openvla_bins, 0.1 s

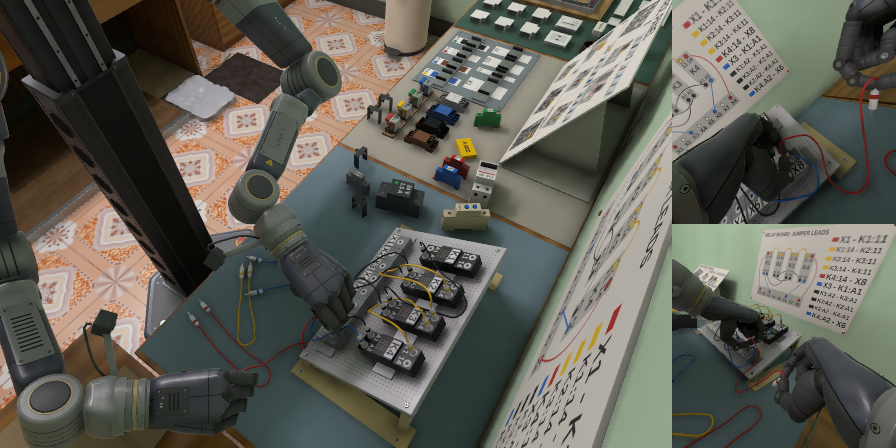R -125 221 646, 53 17 83, 85 -18 -50, 0, tips 18 39 106, 19 50 108, 6 45 63, -10 43 56, -22 42 51. L -6 162 705, 34 80 50, -54 -26 80, 0, tips 17 -36 105, 20 -50 103, 7 -43 70, -10 -41 62, -22 -40 56. Base. Camera 734, -5 -59 -80

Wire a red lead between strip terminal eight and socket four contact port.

128 128 128 128 128 128 1 128 128 128 128 128 128 128 128 128 128 128 128 128 128 128 127 127 127 128 128 128 1 128 128 128 128 128 128 128 128 128 128 128 128 128 128 128 128 128 128
